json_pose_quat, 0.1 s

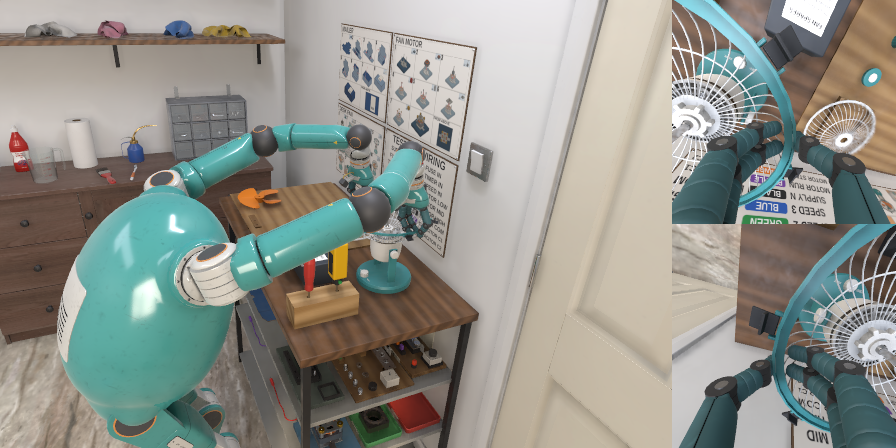R 664 -141 221, 20 -3 -98, -17 98 -7, 5, tips 0 -11 145, 12 12 145, -12 9 146. L 623 82 222, 17 11 -98, -20 98 8, 5, tips 0 13 146, 12 -11 146, -12 -8 146. Base. Camera -149 -1028 821, 47 76 -44, 86 -51 3
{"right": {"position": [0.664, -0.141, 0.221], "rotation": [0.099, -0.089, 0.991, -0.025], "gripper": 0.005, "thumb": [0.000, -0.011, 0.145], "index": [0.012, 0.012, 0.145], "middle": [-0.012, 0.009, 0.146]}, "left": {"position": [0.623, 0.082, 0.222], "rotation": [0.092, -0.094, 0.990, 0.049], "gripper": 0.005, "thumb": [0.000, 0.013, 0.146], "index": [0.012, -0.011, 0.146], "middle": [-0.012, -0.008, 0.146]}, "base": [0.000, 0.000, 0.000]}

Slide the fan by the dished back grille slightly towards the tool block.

{"right": {"position": [0.663, -0.140, 0.220], "rotation": [0.100, -0.090, 0.990, -0.033], "gripper": 0.000, "thumb": [0.000, 0.016, 0.129], "index": [0.012, -0.003, 0.139], "middle": [-0.012, -0.011, 0.136]}, "left": {"position": [0.622, 0.081, 0.222], "rotation": [0.093, -0.092, 0.990, 0.056], "gripper": 0.000, "thumb": [0.000, -0.016, 0.128], "index": [0.012, 0.007, 0.138], "middle": [-0.012, 0.009, 0.137]}}
